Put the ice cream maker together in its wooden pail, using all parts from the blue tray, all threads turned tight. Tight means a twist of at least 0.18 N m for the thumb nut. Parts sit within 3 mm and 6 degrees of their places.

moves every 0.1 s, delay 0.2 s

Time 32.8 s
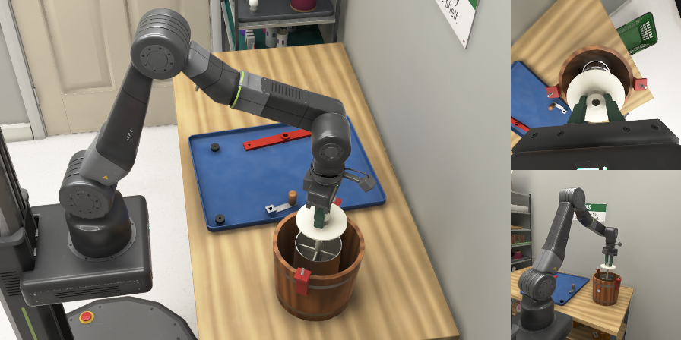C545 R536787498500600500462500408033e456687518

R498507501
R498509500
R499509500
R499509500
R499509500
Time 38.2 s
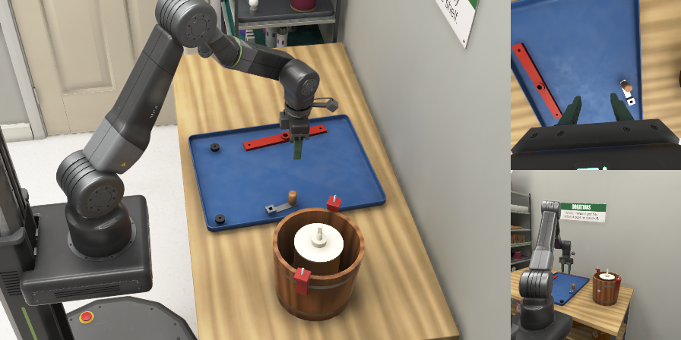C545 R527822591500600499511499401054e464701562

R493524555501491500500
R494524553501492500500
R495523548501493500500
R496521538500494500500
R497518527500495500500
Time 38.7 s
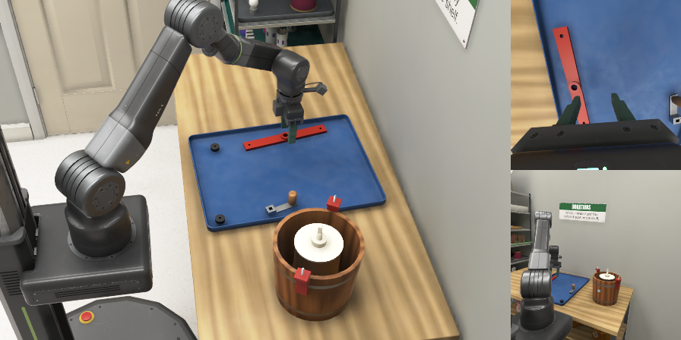C545 R524837624500600500528500404057e466718584

R498513515
R499508506501499500500
R499503501
hold
hold
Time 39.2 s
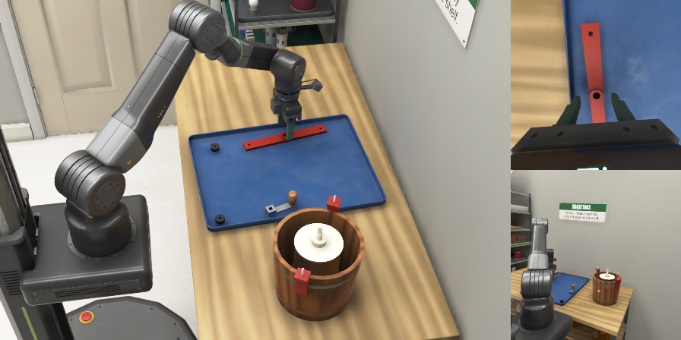C545 R523844632500600500533500405057e466725590

R499499499
hold
hold
R499499498
hold
R500499498
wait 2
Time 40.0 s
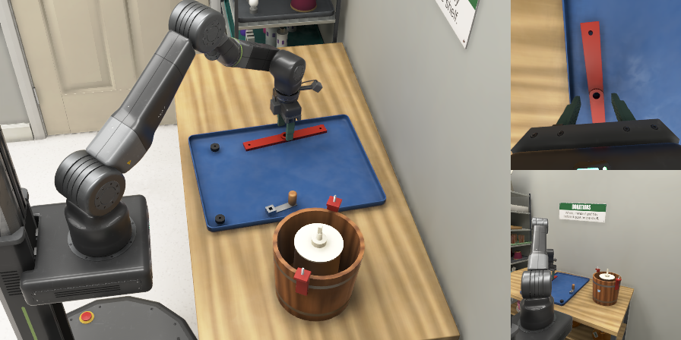C545 R523844632500600500533500405057e466725590

hold
R499501499
R499503499
R499504499
R500504499
R500504499
R499503499
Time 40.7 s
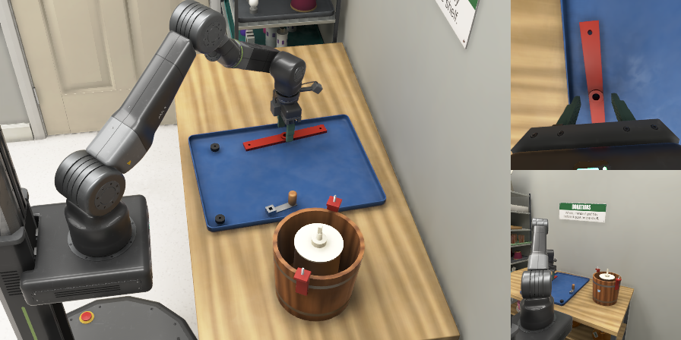C545 R523846632500600500533500405057e467726591

R499503499
R499504499
R500504499
R499504499
R499504499
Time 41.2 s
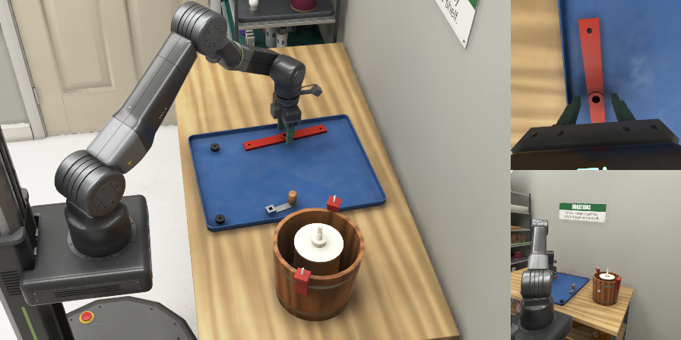C545 R523848632500600500533500405057e467727591

R499503499
hold
hold
R499499499500500499460
R499499499500500499460
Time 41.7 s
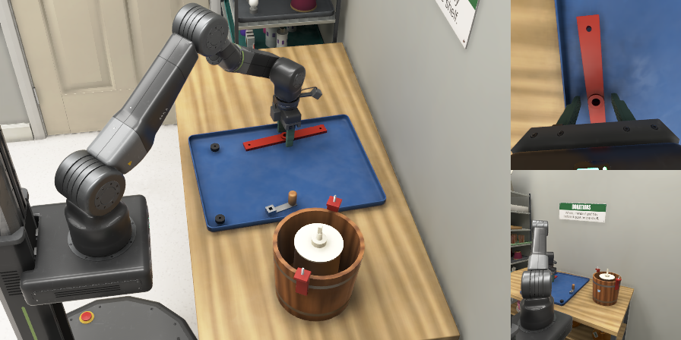C545 R523850632500600500533500405057e468729592

R499499499500500500460
R500499499500500500460
R500499499500500500490
R499499499500500500490
R499499499500500500490
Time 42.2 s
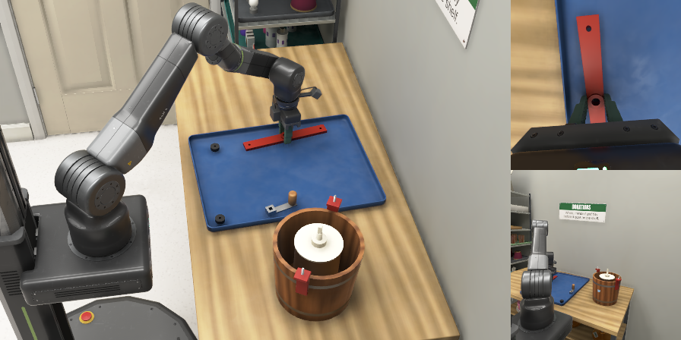C545 R523850632500600500532499405030e468729592

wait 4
R499494498
R500488496
R501479490501498500500
R501471481501496500500
R503467466500494500500
R504468454500492500500
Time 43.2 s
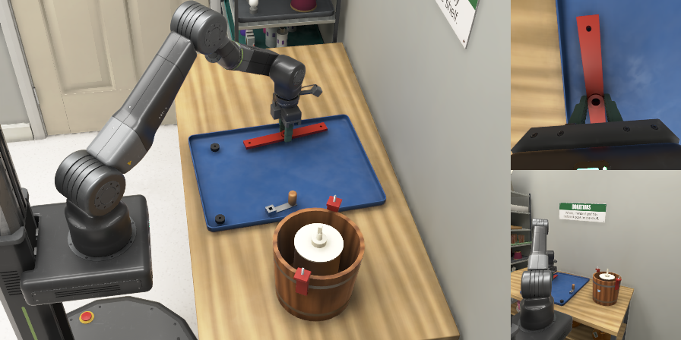C545 R523846630500600500534500406030e467725590

R504470447500491500500
R504471444500490500500
R505471443499490500500
R505471443499490500500
R504471443499490500500
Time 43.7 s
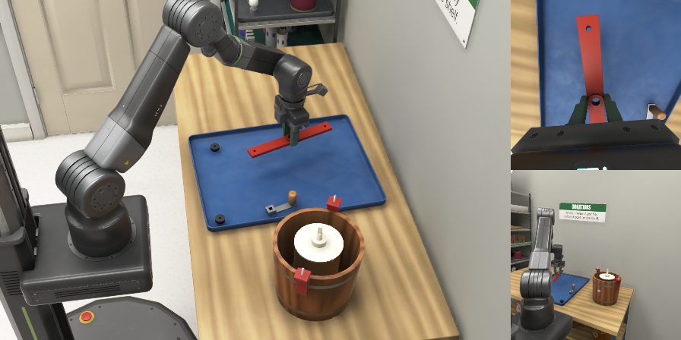C545 R526830606500600501548500412030e465709573

R504471442500490500500
R505471442500490500500
R505471442499490500500
R505471443499489500500
R505471443500489500500
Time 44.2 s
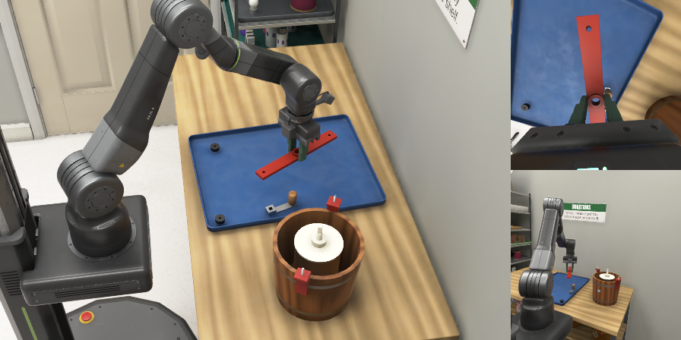C545 R529815576500600501563500423030e461696554

R505471443500490500500
R505472442499490500500
R505472442499490500500
R505473443500490500500
R506474442500490500500
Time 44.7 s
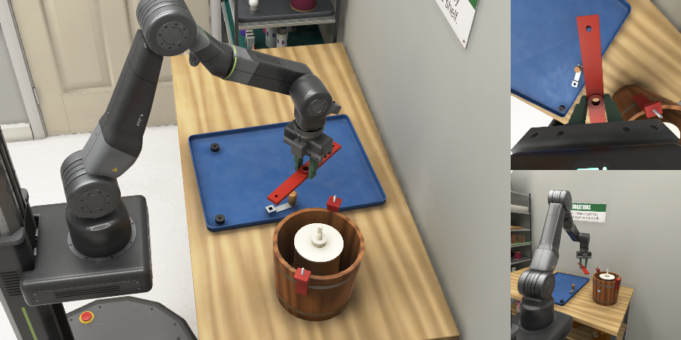C545 R531800545500600500577500437030e456688537

R506477441499489500500
R505482442499489500500
R504487445499490500500
R504494454500492500500
R503500465500494500500
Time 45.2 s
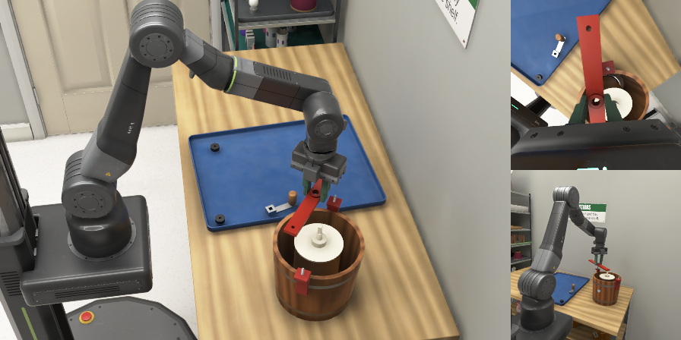C545 R535787511500600500589500455030e454686522

R501505479
R500507490499498499500
R499504498
R499501500500500500500
hold
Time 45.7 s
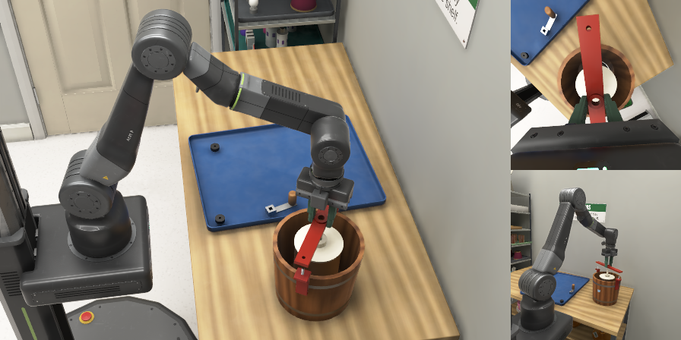C545 R536789497500600500593500462030e456687518

hold
hold
hold
R498498502
hold
hold
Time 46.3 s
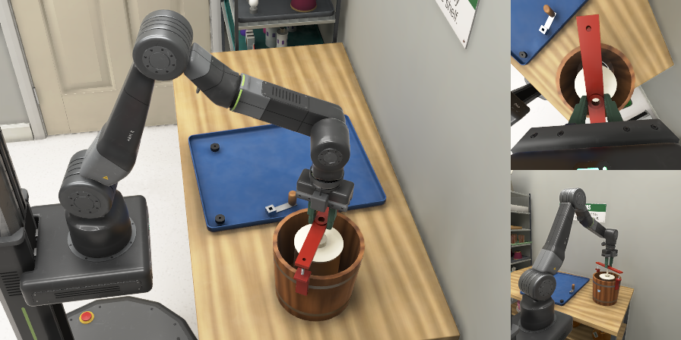C545 R536789497500600500593500462030e457687518

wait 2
R499501501
R499504500
R500505500
R500504500
R499503501
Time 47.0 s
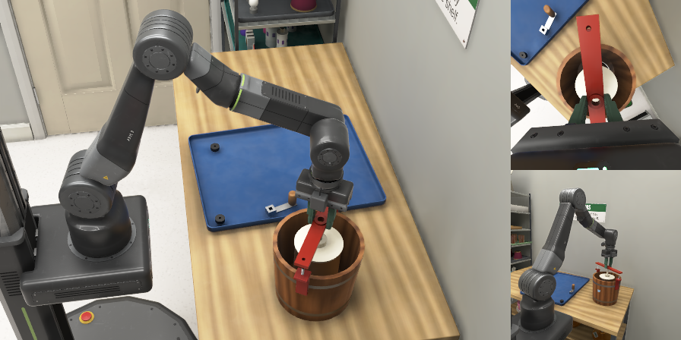C545 R536790498500600500593500462030e457688518

R498503500
R498504500
R499504500
R499504501
R499504501
